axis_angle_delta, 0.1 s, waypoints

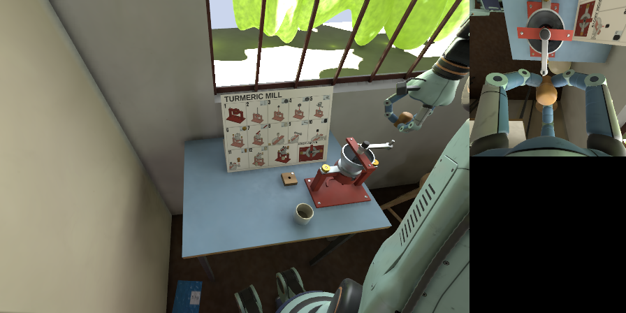R 288 -389 301, 3 8 -100, 77 -64 -3, 16, tips 0 -18 131, 13 7 132, -13 8 132. Base. Camera 49 183 676, 60 -22 -77, -35 -94 0

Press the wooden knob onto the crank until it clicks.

position: -0.9 -1.8 -2.3; rotation: -0.88 0.48 0.09 0.4; gripper: 0.2; thumb: 0.0 0.9 -0.5; index: -1.3 -0.6 -0.9; middle: 1.2 -0.7 -0.8
base: 0.0 0.0 0.0
